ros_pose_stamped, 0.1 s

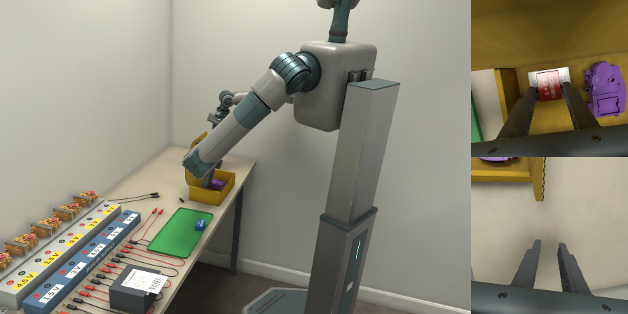R 697 -46 147, 18 10 -98, 93 29 20, 30. L 506 179 42, 15 8 -99, 46 -89 0, 47. Base. Camera -668 1284 860, 62 -69 -38, -72 -69 7
right_pose: {position: {x: 0.6971, y: -0.0461, z: 0.1469}, orientation: {x: 0.588, y: 0.802, z: 0.093, w: 0.045}}
right_gripper: {position: 0.0296}
left_pose: {position: {x: 0.5057, y: 0.1792, z: 0.0417}, orientation: {x: -0.969, y: -0.234, z: -0.083, w: 0.023}}
left_gripper: {position: 0.0475}
base: {forward: 0.0000, left: 0.0000, turn_left: 0.000}

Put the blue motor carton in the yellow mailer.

right_pose: {position: {x: 0.6972, y: -0.0462, z: 0.1468}, orientation: {x: 0.588, y: 0.802, z: 0.093, w: 0.045}}
left_pose: {position: {x: 0.5052, y: 0.1791, z: 0.0741}, orientation: {x: -0.969, y: -0.234, z: -0.083, w: 0.023}}
base: {forward: 0.0000, left: -0.0001, turn_left: 0.000}
